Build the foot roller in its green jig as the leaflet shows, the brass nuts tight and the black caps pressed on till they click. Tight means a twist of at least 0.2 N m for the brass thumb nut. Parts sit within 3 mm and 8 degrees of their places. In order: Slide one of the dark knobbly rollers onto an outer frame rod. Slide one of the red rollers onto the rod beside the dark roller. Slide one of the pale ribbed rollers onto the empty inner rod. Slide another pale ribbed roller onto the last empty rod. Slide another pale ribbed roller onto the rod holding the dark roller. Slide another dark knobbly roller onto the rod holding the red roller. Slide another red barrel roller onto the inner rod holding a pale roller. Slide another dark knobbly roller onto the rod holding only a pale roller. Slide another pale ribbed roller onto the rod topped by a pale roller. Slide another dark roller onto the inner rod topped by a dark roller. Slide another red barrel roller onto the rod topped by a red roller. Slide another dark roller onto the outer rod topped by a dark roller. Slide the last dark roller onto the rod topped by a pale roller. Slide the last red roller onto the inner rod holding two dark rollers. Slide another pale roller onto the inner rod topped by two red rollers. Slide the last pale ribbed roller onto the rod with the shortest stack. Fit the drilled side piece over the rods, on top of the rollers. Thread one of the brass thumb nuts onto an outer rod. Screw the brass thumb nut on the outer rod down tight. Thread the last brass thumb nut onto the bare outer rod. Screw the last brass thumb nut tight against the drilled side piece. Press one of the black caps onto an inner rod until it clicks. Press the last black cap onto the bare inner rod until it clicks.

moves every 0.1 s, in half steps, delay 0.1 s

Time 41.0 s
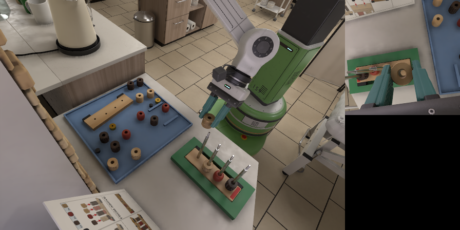C551 R539608331464587466430500572033e506516404

hold
R502498501
hold
hold
R500510500
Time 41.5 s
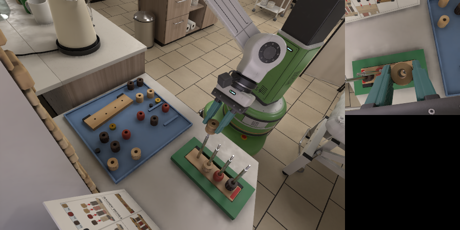C551 R540608328464587465430500572033e507516401

R500528500
R500542500
R500548500
R500554500
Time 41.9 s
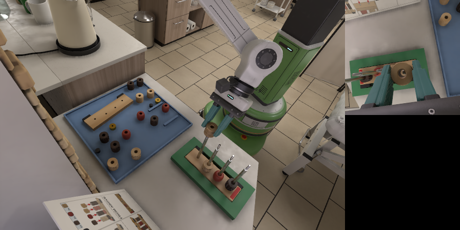C551 R540613328464587465430500572033e507521400

R499564502
R499580502
R502596501e504598495
R502602501e504608506
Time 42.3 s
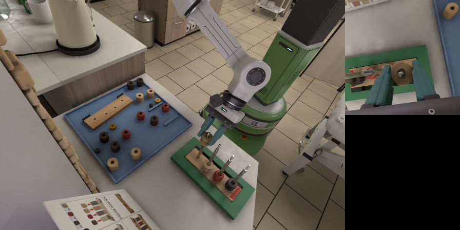C551 R540627328464587465430500572033e507533398

R500596500e505612521
R500578500e509596522
R500558500500500500510
R499532502500500500505
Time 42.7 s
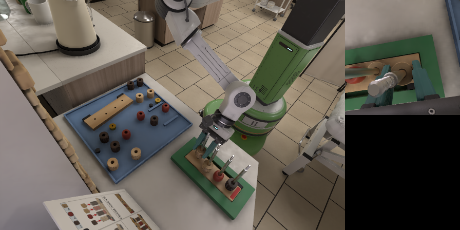C551 R540647328464587465430500572033e508555401

R499512502
hold
hold
hold
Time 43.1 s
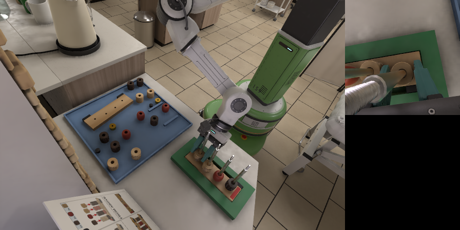C551 R540651328464587465430500572038e509559401

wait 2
R516488514
R530478530
R537472540
R531474545500502500510
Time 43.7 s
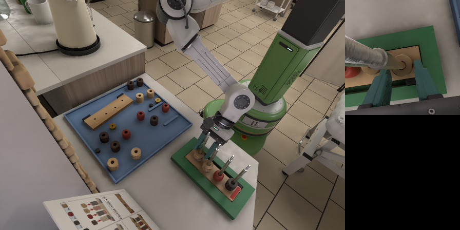C551 R543649331465587465430500572038e509558402

R504480550
R468490550
R433496540e472494586
R409498525e475498595
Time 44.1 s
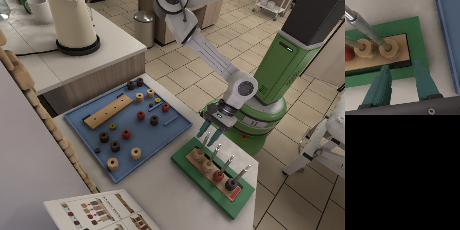C551 R544645341464587465431500572041e505556409

R397502502e483504583
R395502480e490494554
R396502470
R395500467
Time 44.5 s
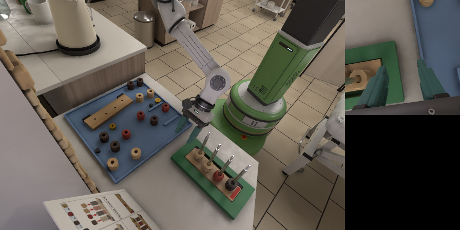C551 R524645342464587466431500572048e502556425

R397500466
R397500466
R401500467e501506503
R406500471e502512501
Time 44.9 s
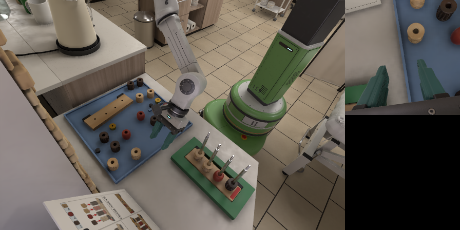C551 R501646335464587466431500572048e501551425

R425500478
R447498481
R474498491
hold
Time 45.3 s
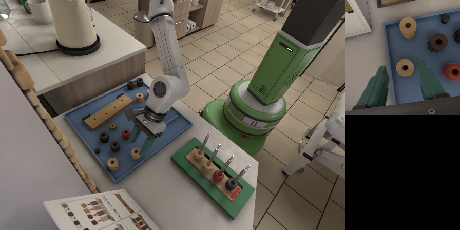C551 R485646330464587466431500572048e501552424

R500500500
hold
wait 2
R502522501
R502542501
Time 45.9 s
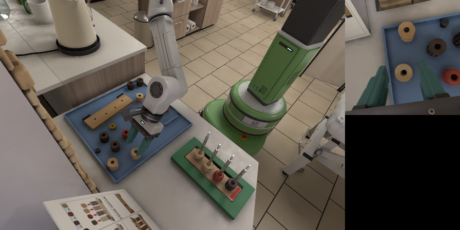C551 R484646329464587466431500572048e501552423

R503550499
R501542498
R500528500499500502500
hold
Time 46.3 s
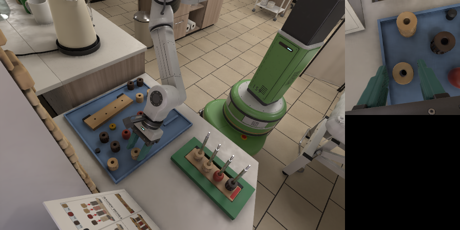C551 R484655329464587466431500572048e503559422

hold
R502498501500500500475
hold
hold
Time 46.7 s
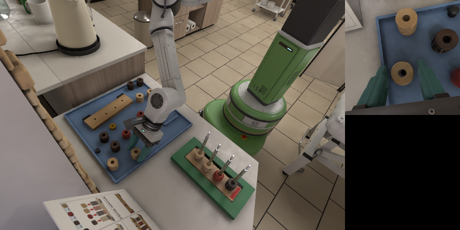C551 R484656329464587465431500572048e503561422

hold
hold
hold
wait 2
R500476500
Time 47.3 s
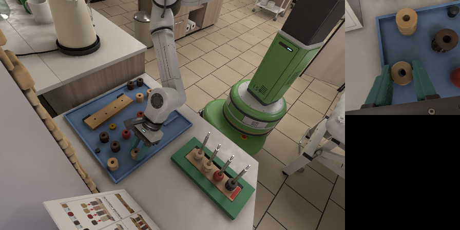C551 R484656329464587465431500572034e503561422

R500450500
R503424499
R512408496
R531404490
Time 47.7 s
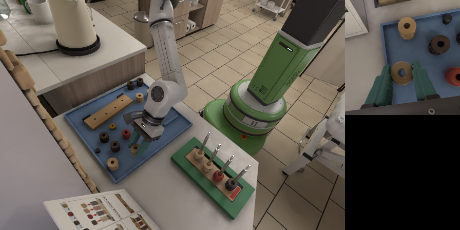C551 R484647329464586465431500572034e501554423

R550410484
R563416478e498440482
R570420476e502440471
R576426476e503450467
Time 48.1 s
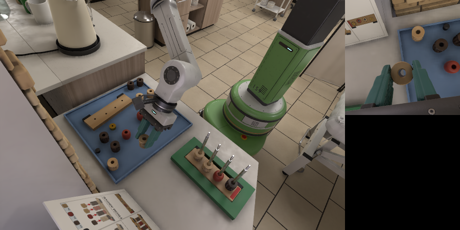C551 R494628326464586465431500572034e500540422

R580432473e507458462
R586444471
R592450469
R596462468
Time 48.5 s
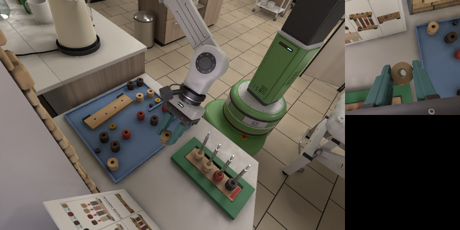C551 R511614320464586465431500572034e501531414

R599472467
R601482466
R603492466
R603498466e539504420
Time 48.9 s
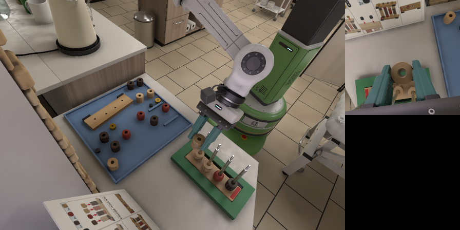C551 R534607313464586465431500572034e508530396

R601500466
R599502467
R593502471
R574502477
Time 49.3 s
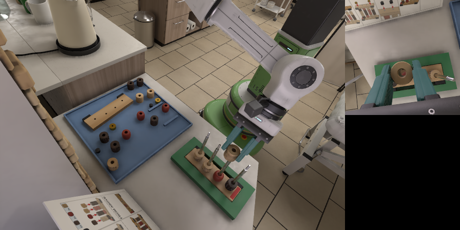C551 R555607305464587465431500572034e518533380

R553500483
R527500490
hold
R500500500
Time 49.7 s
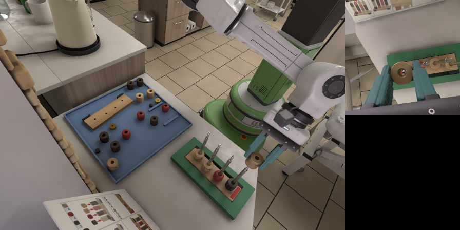C551 R565608302464587465431500572034e522534375

hold
hold
R502514501
R502530501
R502540501
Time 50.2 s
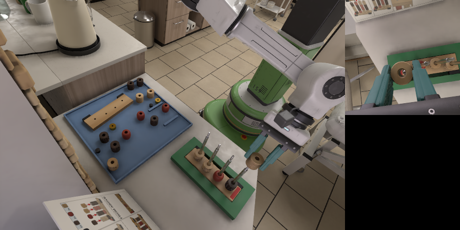C551 R565609302464587465431500572034e522535375

R499542502
R499546502e503522499
R500552500
R500566500
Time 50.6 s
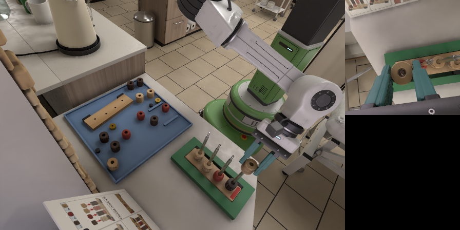C551 R565619303464587465431500572034e524542374

R500580500
R502580501
R502572501
R500556500
